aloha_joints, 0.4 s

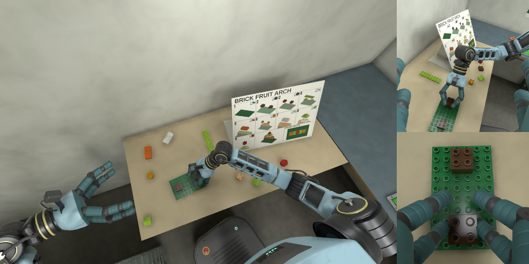R joints 18 18 -34 97 -130 77 -137, 449 -14 841, 8 57 -82, 99 -15 0, 20, tips 19 -18 131, 19 18 131, -19 21 132, -19 -21 132. L joints 33 53 -6 102 -52 85 -130, 449 195 1213, 3 -96 -27, -98 -9 20, 112, tips 19 66 131, 19 -66 131, -19 -66 131, -19 66 131. Torso joints 747. Base. Camera 256 61 1708, 39 -22 -89, -54 -84 -3
[0.584, 0.919, -0.099, 1.782, -0.910, 1.487, -2.262, 1.00, 0.019, 0.066, 0.131, 0.019, -0.066, 0.131, -0.019, -0.066, 0.131, -0.019, 0.066, 0.131, 0.313, 0.312, -0.598, 1.685, -2.267, 1.336, -2.384, 0.18, 0.019, -0.018, 0.131, 0.019, 0.018, 0.131, -0.019, 0.021, 0.132, -0.019, -0.021, 0.132, 0.747, 0.000, 0.000, 0.000]

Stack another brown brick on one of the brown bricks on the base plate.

[0.589, 0.917, -0.103, 1.775, -0.912, 1.489, -2.263, 1.00, 0.019, 0.066, 0.131, 0.019, -0.066, 0.131, -0.019, -0.066, 0.131, -0.019, 0.066, 0.131, 0.310, 0.305, -0.609, 1.649, -2.270, 1.306, -2.403, 0.18, 0.019, -0.018, 0.132, 0.019, 0.018, 0.132, -0.019, -0.007, 0.119, -0.019, 0.008, 0.119, 0.746, 0.000, 0.000, 0.000]
